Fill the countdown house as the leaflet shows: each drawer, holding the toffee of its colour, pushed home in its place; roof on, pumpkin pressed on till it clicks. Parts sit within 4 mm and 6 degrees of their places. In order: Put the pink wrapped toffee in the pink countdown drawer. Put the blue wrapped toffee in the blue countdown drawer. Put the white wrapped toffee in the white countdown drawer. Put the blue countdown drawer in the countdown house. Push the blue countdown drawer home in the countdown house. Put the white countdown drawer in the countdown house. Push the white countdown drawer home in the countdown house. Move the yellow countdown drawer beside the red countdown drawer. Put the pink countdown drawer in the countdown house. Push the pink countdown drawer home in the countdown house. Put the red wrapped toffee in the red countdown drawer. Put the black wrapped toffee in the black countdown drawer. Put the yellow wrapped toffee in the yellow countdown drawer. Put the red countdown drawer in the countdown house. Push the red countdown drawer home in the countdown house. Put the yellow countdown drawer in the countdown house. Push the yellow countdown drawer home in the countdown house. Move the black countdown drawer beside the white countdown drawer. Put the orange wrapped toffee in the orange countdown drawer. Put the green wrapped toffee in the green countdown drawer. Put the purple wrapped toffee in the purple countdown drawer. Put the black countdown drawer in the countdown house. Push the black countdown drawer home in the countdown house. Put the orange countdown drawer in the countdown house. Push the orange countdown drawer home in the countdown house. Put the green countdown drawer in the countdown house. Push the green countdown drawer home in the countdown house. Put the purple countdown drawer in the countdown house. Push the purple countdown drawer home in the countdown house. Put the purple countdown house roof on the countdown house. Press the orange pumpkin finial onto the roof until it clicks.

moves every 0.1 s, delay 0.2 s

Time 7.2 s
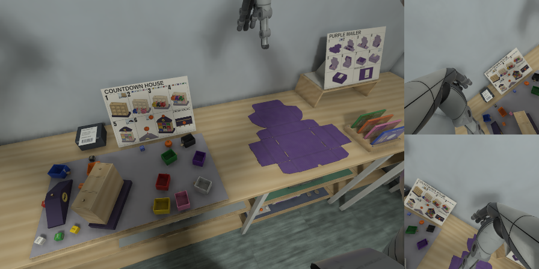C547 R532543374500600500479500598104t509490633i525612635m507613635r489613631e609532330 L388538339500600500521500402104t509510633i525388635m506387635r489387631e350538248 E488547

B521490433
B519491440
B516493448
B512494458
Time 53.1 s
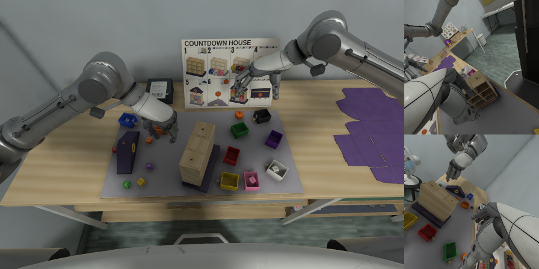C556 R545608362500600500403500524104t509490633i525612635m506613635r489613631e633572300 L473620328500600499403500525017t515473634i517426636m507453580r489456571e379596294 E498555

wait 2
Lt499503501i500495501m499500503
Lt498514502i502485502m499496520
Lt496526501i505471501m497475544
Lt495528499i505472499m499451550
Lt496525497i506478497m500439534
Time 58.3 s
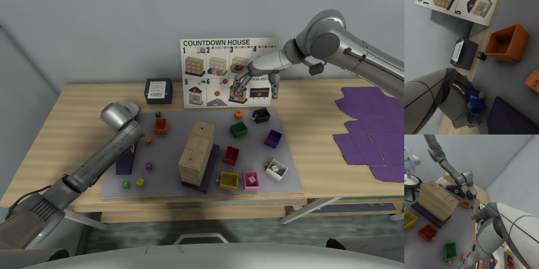C556 R545608363500600500403500523104t509490633i525612635m506613635r489613631e633572300 L421665380455588515468500405050t513483634i525417635m506417635r489456572e396627272 E498555

Lt500496500i500501500m500502500
Lt501486498i500504499m500505498r500500497
Lt502476496i499507498m500508497
Lt502476495i499510498m500510496r500500497
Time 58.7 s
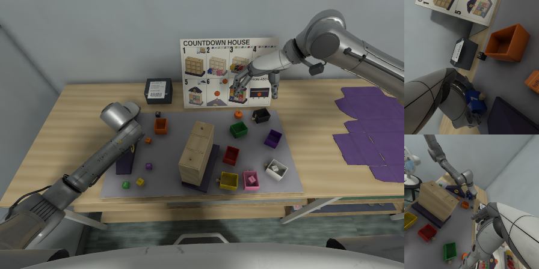C556 R545608363500600500403500523104t509490633i525612635m506613635r489613631e633572300 L421665380455588515468500405048t513484634i526420636m506420636r489456572e396627272 E498555

L500498499t502476495i499513498m500513497r500500497
L500494499t502477495r500500497
L500488499501500501500t502477495r500500497
L502482498501503501500t502476495r500500497
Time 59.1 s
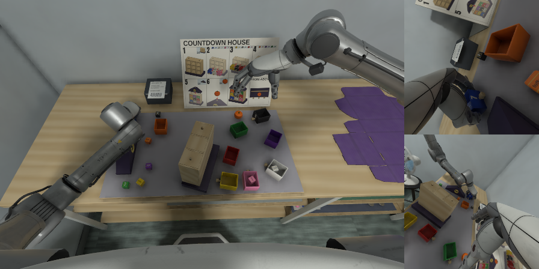C556 R545608363500600500403500523104t509490633i525612635m506613635r489613631e633572300 L421664380455588515468500405045t513481634i526420635m507420635r489456567e396627272 E498555

L504479496501507501500t502476495m499512496r500499497
L508484493500514501500t502476495r500499497
L512489490500521501500t502476495r500499497
L516491487500528500500t502476495
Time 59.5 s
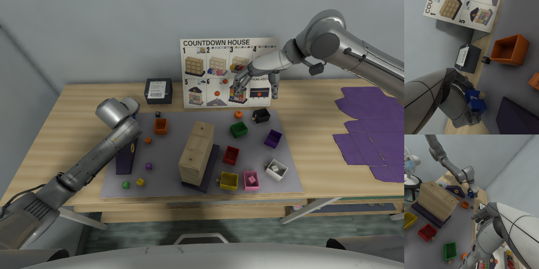C556 R545608363500600500403500523104t509490633i525612635m506613635r489613631e633572300 L423657379455587520461500408044t513481634i526420635m507420636r489456563e393626272 E498555

L518493485500533499500t502476495r500499498
L519493485500536499500t502476495
L520492485499536499500t502476495r499498499
L520492486499536499500t502476495
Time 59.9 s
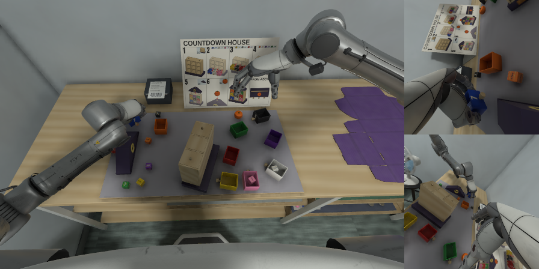C556 R545608363500600500403500523104t509490633i525612635m506613635r489613631e633572300 L431654375466586538425500434044t513481634i526421635m507420635r489455561e381618269 E498555

L518493486499535499500t502476495
L516493487499532499500t502476495
L515493489499529498500t502476495
L514495490499527499500t502476495
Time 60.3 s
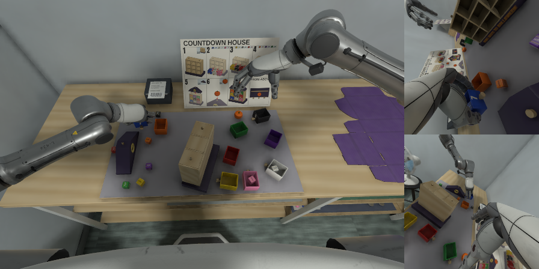C556 R545608363500600500403500523104t509490633i525612635m506613635r489613631e633572300 L440651369489586550402499481044t513481634i526421635m507420635r488453560e367599273 E498555

L513497491499525499500t502476495
L513498492499525499500t502476495
L514498492499526500500t502476495
L516498491499528500500t502476495
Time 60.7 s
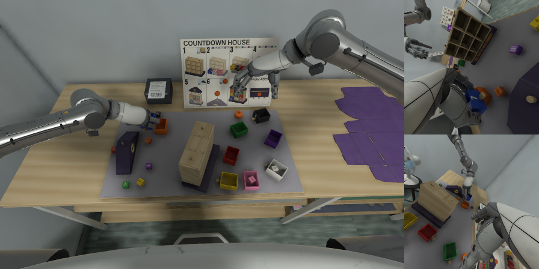C556 R545608363500600500403500523104t509490633i525612635m506613635r489613631e633572300 L447649365510586550402499520044t513481634i526421635m507420635r488453560e363583282 E498555

L518498490499531500500t502476495
L520499490499534500500t502476495
L521500489498536500500t502476495
L522501489498537500500t502476495
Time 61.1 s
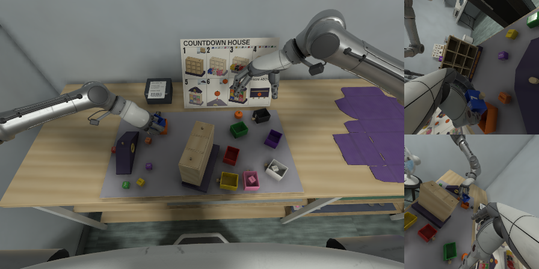C556 R545608363500600500403500523104t509490633i525612635m506613635r489613631e633572300 L455649361530586541420499560044t513481634i526421635m507420635r488453560e368580291 E498555

L523503490499537500500t502476495
L523504490500537500500t502476495
L522505490500536501500t502476495e544503534
L521506491499533501500t502476495e544499532
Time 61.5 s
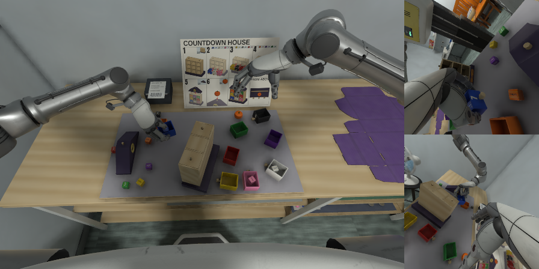C556 R545608362500600500403500523104t509490633i525612635m506613635r489613631e633572300 L465651356547586518464500593044t513481634i526421635m507420635r488453560e381584304 E498555

L520506491499529501500t502476495
L518506492500522500500t502476495
L517507493500515499500t502476495
L513508494499508496500t502476495
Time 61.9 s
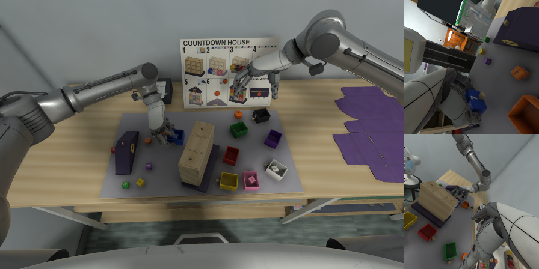C556 R545608362500600500403500523104t509490633i525612635m506613635r489613631e633572300 L473653351551586494511500599044t513481634i526421635m507420635r488453560e397585316 E498555

L509508496499503493500t502476495
L504506497499500493500t502476495
L501503498499500495500t502476495
L499502499t502476495
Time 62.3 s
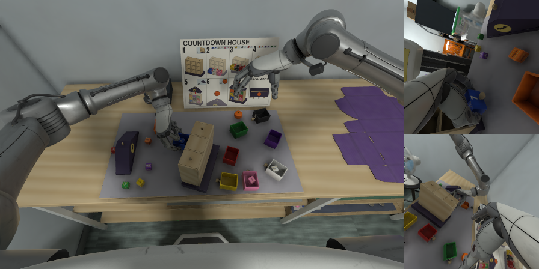C556 R545608362500600500403500523104t509490633i525612635m506613635r489613631e633572300 L479657349556582488521500598044t513481634i526421635m507420635r488453560e404588318 E498555

L500500499500500499500t502476495
Lt502476495
L499499499t502476495
Lt502476495
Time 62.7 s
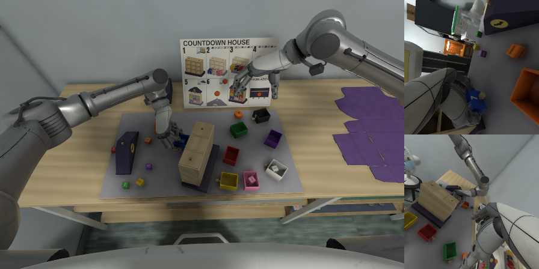C556 R545608362500600500403500523104t509490633i525612635m506613635r489613631e633572300 L479658349559580487521500598044t513481634i526421635m507420635r488453560e405590317 E498555

Lt502476495
L500499498t502476495
L504500497500498500500t502476495
L507500496500497499500t502476495
L507499496t502476495
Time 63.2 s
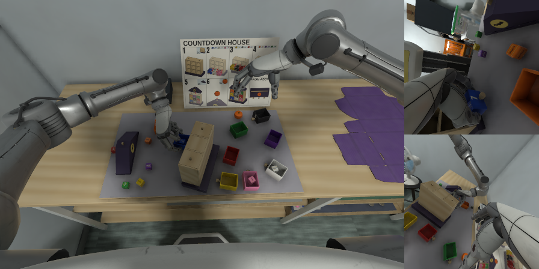C556 R545608362500600500403500523104t509490633i525612635m506613635r489613631e633572300 L479658349559580487521500598044t513481634i526421635m507420635r488453560e405590317 E498555

L505499496t502476495
L502502496t502476495
L500505496t502476495
L502502497500500501500t502476495
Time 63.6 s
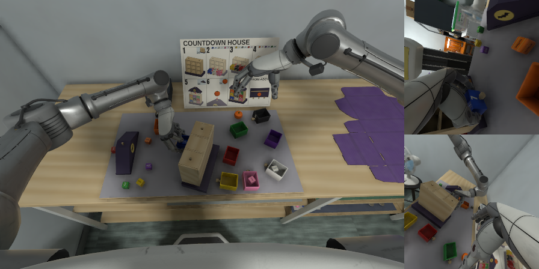C556 R545608362500600500403500523104t509490633i525612635m506613635r489613631e633572300 L482658348560579489519500598044t513481634i526421635m507420635r488453560e405591316 E498555

L504498498501501503500t502476495
L506497497502502505500t502476495
L507496497501502505500t502476495
L508495498501504505500t502476495m500511497
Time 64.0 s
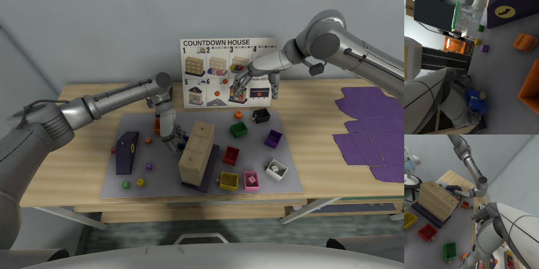C556 R545608362500600500403500523104t509490633i525612635m506613635r489613631e633572300 L483659347558581489519500598044t513481634i526421635m507420635r488453560e406592317 E498555

L509495499502505506500t502476495
L509496499502504506500t502476495
L508497499501503504500t502476495
L504498499501502502500t502475495e509495506
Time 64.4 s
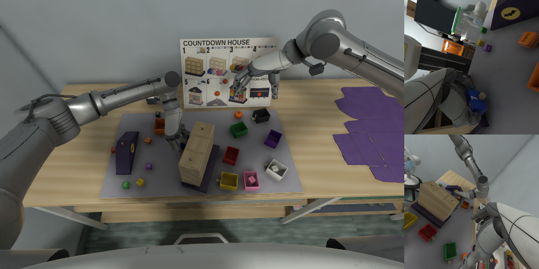C556 R545608362500600500403500523104t509490633i525612635m506613635r489613631e633572300 L486658346551585487524500597044t513481634i526421635m507420635r488453560e410589320 E498555

Lt503475495
Lt503476495
Lt503476495
Lt502482497i499509499m500509498
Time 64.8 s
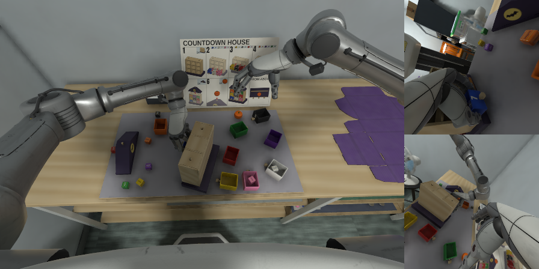C556 R545608362500600500403500523104t509490633i525612635m506613635r489613631e633572300 L489657346546588487527499596044t513481634i526421635m507420635r488453560e413587322 E498555

L500499498t501494499i499503499m500503499
L500500498t500501500i500499500m500499500
L500500499
L500500499i500499500m500499500
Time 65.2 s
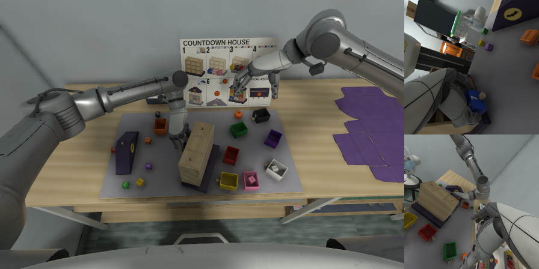C556 R545608362500600500403500523104t509490633i525612635m506613635r489613631e633572300 L489657346547588487527499596046t513482634i526420636m507420636r488453560e413587322 E498555

L499499499t500501500i500499500m500499500
L497499499500499499500t500502500i500497500m500497500
L489499501499498497500t499506500i500493500m500493500r500502503
L479499503498496495500t499505500i500493500r500501505
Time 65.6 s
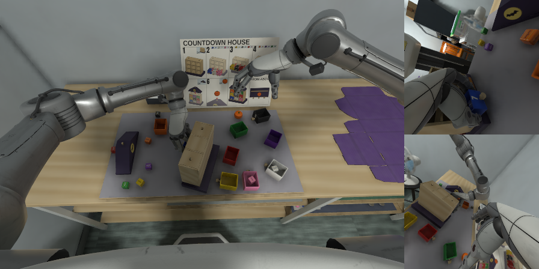C556 R545608362500600500403500523104t509490633i525612635m506613635r489613631e633572300 L489657346547587487527499596049t513484634i526419636m507418636r488453560e413588322 E498555

L470498505498494492500t500502500r500501506
L467498508498494490500r501501506
L474499513499495491500r501501505
L486499516499496494500t500499500r500502504
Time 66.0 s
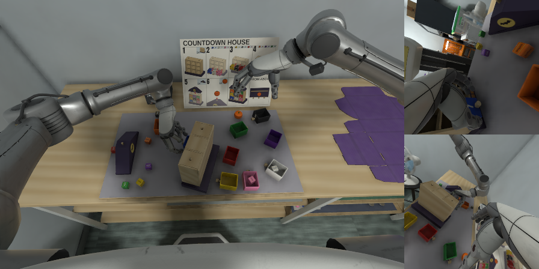C556 R545608362500600500403500523104t509490633i525612635m506613635r489613631e633572300 L479657348555582489520500598061t512488634i526412636m507411636r489454565e406589318 E498555

L501499516r500501503
L512499512
L515498504500500500500e516498508
L514499498e511498505
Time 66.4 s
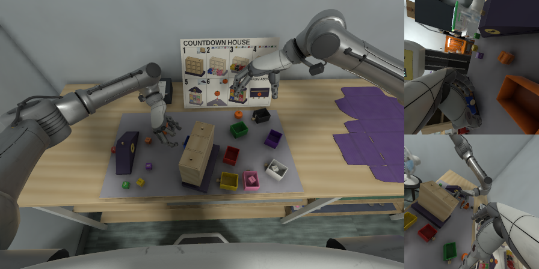C556 R545608362500600500403500523104t509490633i525612635m506613635r489613631e633572300 L476656356562578490516500599060t512487634i526411636m507411636r489456570e404589317 E498555

L514499495
L514499494
L515499494
L516499493
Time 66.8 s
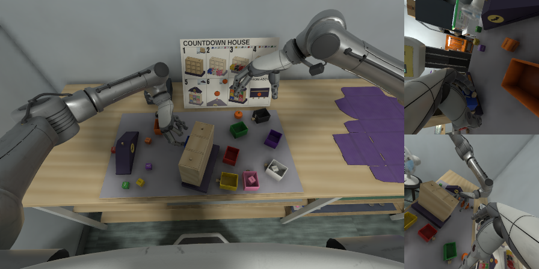C556 R545608362500600500403500523104t509490633i525612635m506613635r489613631e633572300 L483656355562578490516500599060t512487634i526411636m507411636r489456571e409589319 E498555

L515499494
L511499495
L506499497
L503499498
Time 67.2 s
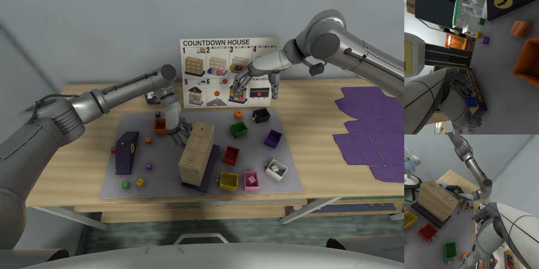C556 R545608362500600500403500523104t509490633i525612635m506613635r489613631e633572300 L489656353562578490516500599060t512487634i526411636m507411636r489456571e412591320 E498555

hold
Lm499499500
L500499498
hold
Lm499499500
L499499499
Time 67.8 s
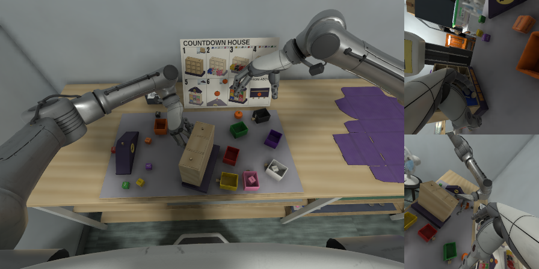C556 R545608362500600500403500523104t509490633i525612635m506613635r489613631e633572300 L491656353562578490516500599059t512487634i526411636m507412635r489456571e413591320 E498555

L496499500
L492498501
L487494502
L485489503
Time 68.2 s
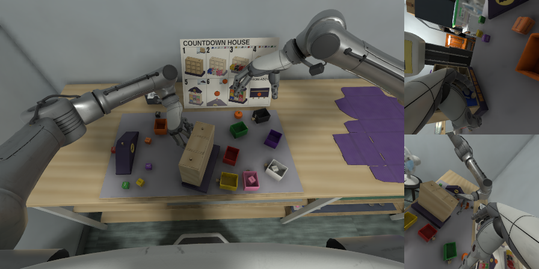C556 R545608362500600500403500523104t509490633i525612635m506613635r489613631e633572300 L490656353562578490516500599060t512487634i526411636m506411635r489456571e412591320 E498555

L487482503e492487503
L491477502m501500500
L495478500
L499484499
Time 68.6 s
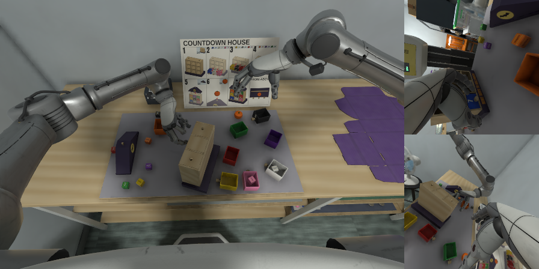C556 R545608362500600500403500523104t509490633i525612635m506613635r489613631e633572300 L485650355562578490516500599060t512487634i526411636m506411635r489456571e408588320 E498555

L499491499
hold
hold
hold
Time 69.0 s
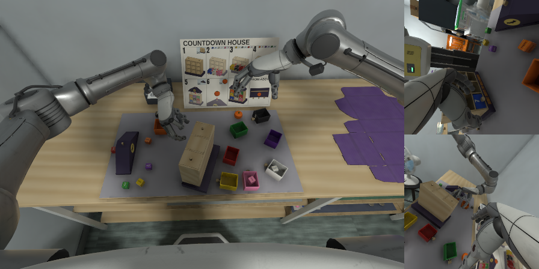C556 R545608362500600500403500523104t509490633i525612635m506613635r489613631e633572300 L484645355562578490516500599060t512487634i526411636m507411635r489456571e406584320 E498555

B499498505
B496493516
B492486531
B489479545
B487474556
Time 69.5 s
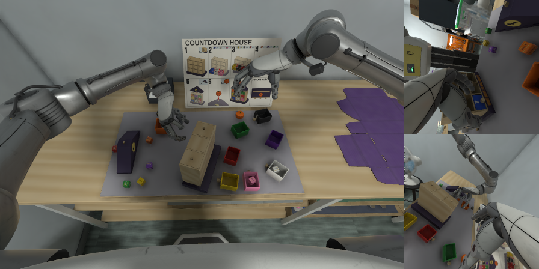C556 R545608362500600500403500523104t509490633i525612635m506613635r489613631e633572301 L484645355562578490516500599060t512487634i526411636m507411635r489456571e406584319 E498555

B485471564
B484469568
B484468569
B485470566
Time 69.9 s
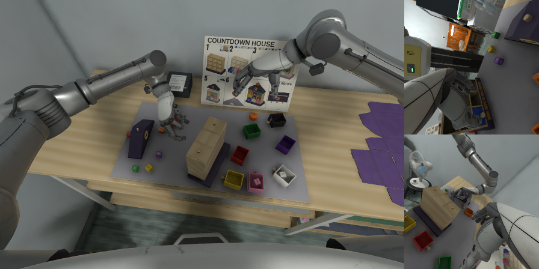C556 R545608362500600500403500523104t509490633i525612635m506613635r489613631e633572300 L484645355562578490516500599060t512487634i526411636m507411635r489456571e406584320 E498555

B486474558
B489479547
B492485534
B495492518
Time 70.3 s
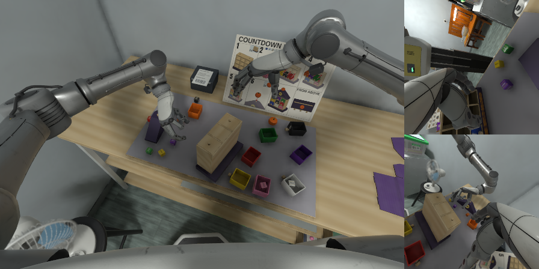C556 R545608362500600500403500523104t509490633i525612635m506613635r489613631e633572300 L484645355562578490516500599060t512487634i526411636m507411635r489456571e406585321 E498555

hold
L499499499
hold
hold
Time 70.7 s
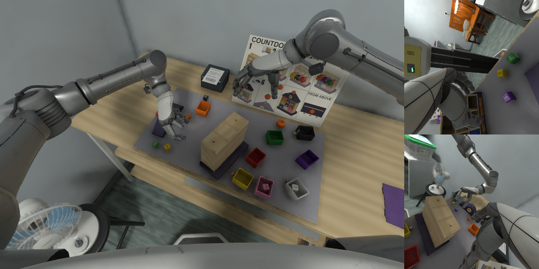C556 R545608363500600500403500523104t509490633i525612635m506613635r489613631e632572300 L484645355562578490516500599060t512487634i526411636m507411635r489456571e406585320 E498555

hold
R506500499 L504492496500497501500t500503500i500497500m500497500
R514502500 L509483493500494503500
R525504500 L517471489501490505500
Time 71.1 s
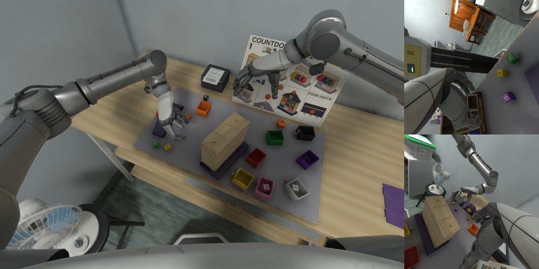C556 R545608362500600500403500523104t509490633i525612635m506613635r489613631e633572300 L484645355562578490516500599060t512487634i526411636m507411635r489456571e406584320 E498555

R536506500 L524461485501485507500
R541506501 L530456482500482508500e493478505
R539506501 L534457481498480509500e500475509
R528505501 L540465478497476511500
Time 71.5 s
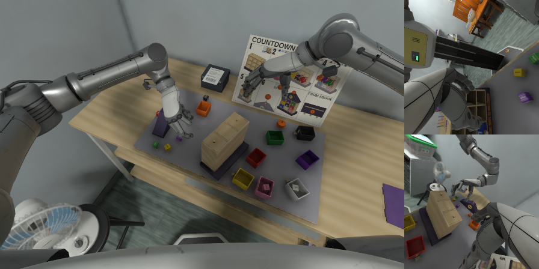C556 R556610363500600500403500523104t509490633i525612635m506613635r489613631e638570294 L491634351556583500500500600065t512490634i526409636m507408635r489456571e402580320 E498555

R516503501 L544475476496473512500
R507500500 L548485475494471512500
R503500499 L550494474493470511500
L551500474492470511500
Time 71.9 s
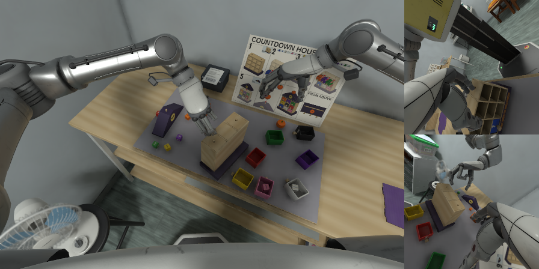C556 R568612364499600500403499523104t509490633i525612635m506613635r489613631e642568288 L508619343538591515465500594065t512490634i526409636m507408635r489456571e404569325 E498555

L551505475491470510500e542496513
L551511475490470508500e545502510
L549516476489470507500e544513505
L547522478488471505500
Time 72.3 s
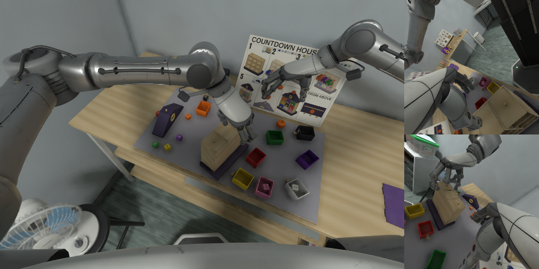C556 R570613364500600500403500523104t509490633i525612635m506613635r489613631e642568288 L529619332513598514427499569065t512490634i526409636m507408635r489456571e420565331 E498555

L545528479488471504500
L544531479488472503500
L543532479488472501500
L543532479488472500500
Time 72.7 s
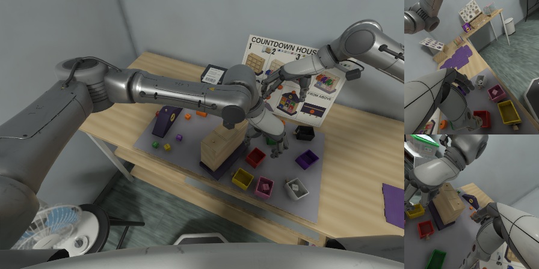C556 R569613364500600500403500523104t509490633i525612635m506613635r489613631e642568288 L549629322499600498405499530065t512490634i526409636m507408635r489456571e439574332 E498555

L542532479488473499500
L540531480489474497500
L536529481490476496500
L525521486493482497500e518529476
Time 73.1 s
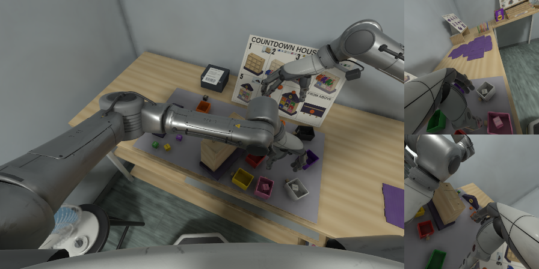C556 R569613364500600500403500523104t509490633i525612635m506613635r489613631e642568288 L569643313501597477401499489065t512490634i526409636m507408635r489456571e454593323 E498555

L515513491497488498500e511509490
L507507495499494498500e506500499
L502504497e503497502
L500501499500499499500e502497502
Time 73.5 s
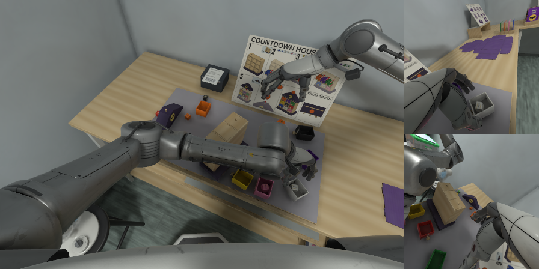C556 R569613364500600500403500523104t509490633i525612635m506613635r489613631e641568288 L580651307511594468407499464065t512490634i526408636m507408635r489456571e462605314 E498555

L499499499500499500500e502499500
L499499499e502500500
hold
hold
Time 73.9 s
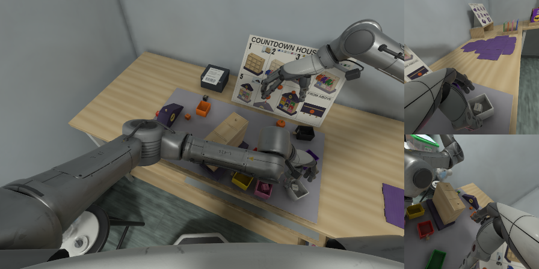C556 R569613364500600500403500523104t509490633i525612635m506613635r489613631e641568288 L582653306514594468408500461065t512490634i526408636m507408635r489456571e462604314 E498555

hold
R498499499
R496498499
hold
R498499499
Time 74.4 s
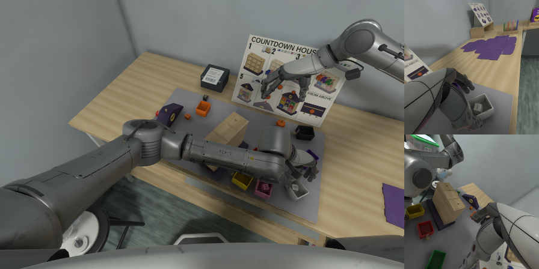C556 R569612364500600500403500524104t509490633i525612635m506613635r489613631e641568288 L582653306514594468408500461065t512490634i526408636m507408635r489456571e462604314 E498555

hold
hold
L499505499e502495503
L499512500t500498500i500502500m500502500e502491505
L499519501t501495500i500505500m500505500e503492504
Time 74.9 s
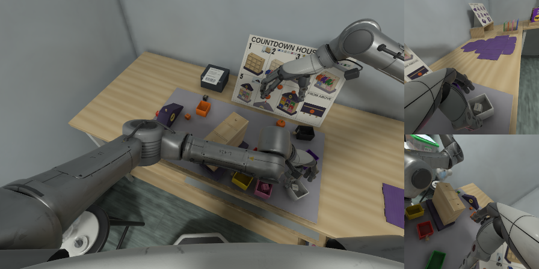C556 R568612364500600500403500523104t509490633i525612635m506613635r489613631e641568288 L582653306514594468408500461065t512490634i526408636m507408635r489456571e462604314 E498555

L499522501500499499500e504495502
L499518500t501495500i500505500m500505500e503499500
L499511499t501496500i500505500m500505500e502502498
Lt501496500i500505500m500505500e502502498
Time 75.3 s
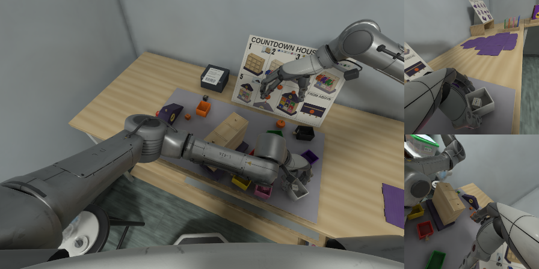C556 R568613364500600500403500523104t509490633i525612635m506613635r489613631e641568288 L582662307514594468408500460057t513486634i526413636m507413635r489456571e463602316 E498555

Lt501496500i500505500m500505500
Lt501496500i500505500m500505500
Lt500501500i500501500m500501500
Lt500492499i499504499m500503499r500500499
Lt501482497i499508498m499506498r500500497
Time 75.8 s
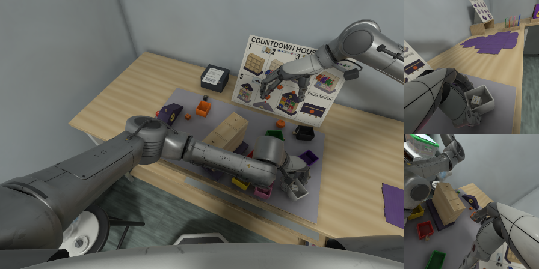C556 R568613364500600500403500523104t509490633i525612635m506613635r489613631e641568288 L582664307514594468408500460047t513482634i526419636m507419635r489456571e464602315 E498555

Lt502475495i499511498m499510497
Lt502477495r500500497
Lt502476495i499513498m500511497r500500497
L499494499t501477495m500512497r500500497
L498487500t501477495r500500497e500487509
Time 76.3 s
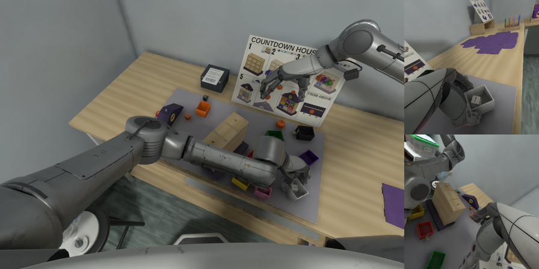C556 R568613364500600500403500523104t509490633i525612635m506613635r489613631e641568288 L582664307514594468408500460045t514480634i526419635m507419635r489456568e464602315 E498555

L493478503499500500500t501477495r500499497
L486471508498499499500t501477495m499511497r500499497
L476466514498497499500t501476495r500499497
L467464519499496500500t501476495
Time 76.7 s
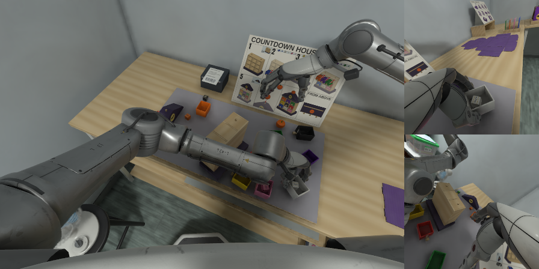C556 R568613364500600500403500523104t509490633i525612635m506613635r489613631e641568288 L580657308515593467409500460045t514480634i526420635m507420635r489456564e462598318 E498555

L462463523500497500500t501476495r500499498
L460464525500496500500t501476495e461468518
L460465525499496501500t501476495r500498499e461467515
L460464525499496501500t501476495e462468511
